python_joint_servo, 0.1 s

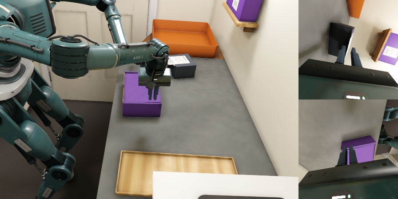R joints 97 34 -109 81 104 -70 -48, 539 -162 141, 1 16 -99, -100 -2 -1, 7. L joints 74 32 -120 89 -15 -76 37, 619 225 79, 96 24 -17, 16 5 98, 18. Torso joints 394. Base. Camera 474 -954 738, 5 79 -61, 100 -2 7
right.servo_j([1.690, 0.596, -1.897, 1.417, 1.821, -1.214, -0.841])
right.gripper.move(0.007)
left.servo_j([1.285, 0.565, -2.091, 1.550, -0.257, -1.329, 0.653])
left.gripper.move(0.018)
torso.move(0.394)
base.move(0.000, 0.000, 0.000)

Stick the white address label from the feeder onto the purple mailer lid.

right.gripper.move(0.009)
left.servo_j([1.284, 0.561, -2.085, 1.521, -0.255, -1.301, 0.654])
